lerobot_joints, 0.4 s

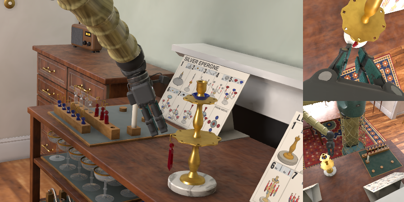R joints 117 73 35 120 53 57 89, 642 -494 185, 37 -20 -91, -49 -87 0, 22. Torso joints 847. Base. Camera -111 -1728 657, 49 83 -26, 87 -49 7
{"j1.pos": 117.3, "j2.pos": 73.4, "j3.pos": 34.8, "j4.pos": 119.7, "j5.pos": 53.0, "j6.pos": 57.3, "j7.pos": 88.9, "grip.pos": 20, "t1.pos": 846.6, "forward.pos": 0.0, "left.pos": 0.0, "turn_left.pos": 0.0}

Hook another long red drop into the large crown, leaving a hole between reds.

{"j1.pos": 115.6, "j2.pos": 69.0, "j3.pos": 37.2, "j4.pos": 125.7, "j5.pos": 51.4, "j6.pos": 60.3, "j7.pos": 94.1, "grip.pos": 20, "t1.pos": 847.5, "forward.pos": 0.0, "left.pos": 0.0, "turn_left.pos": 0.0}
